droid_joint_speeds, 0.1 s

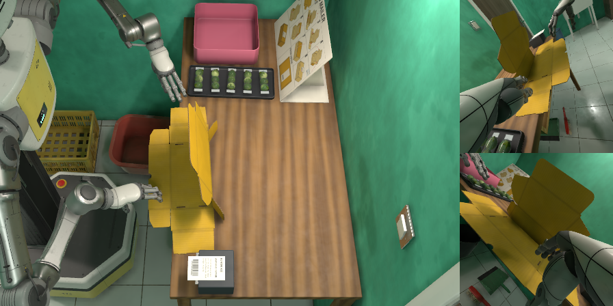R joints 18 62 -82 135 -31 -59 85, 402 -158 859, 28 11 -95, 87 39 30, 99, tips 9 -6 134, 25 108 135, 6 110 135, -11 111 131. L joints -2 78 -31 132 66 -34 -12, 425 321 873, 5 -7 -100, -56 82 -9, 37, tips 30 -105 101, 29 -155 105, 5 -162 115, -19 -156 105. Torso joints 782. Base. Camera 668 -899 2418, 1 52 -85, 100 4 4

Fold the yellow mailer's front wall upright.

[-0.18, -0.62, -0.18, -0.34, -1.08, -0.32, 0.14, 0.22, 0.005, 0.034, 0.005, -0.001, -0.034, 0.006, 0.000, -0.030, -0.001, -0.001, -0.030, 0.001, 0.08, -0.08, -0.06, 0.00, -0.05, -0.14, 0.09, 0.64, 0.000, 0.000, 0.000, 0.000, 0.000, 0.000, 0.000, 0.000, 0.000, 0.000, 0.000, 0.000, 0.004, 0.000, 0.000, 0.00]
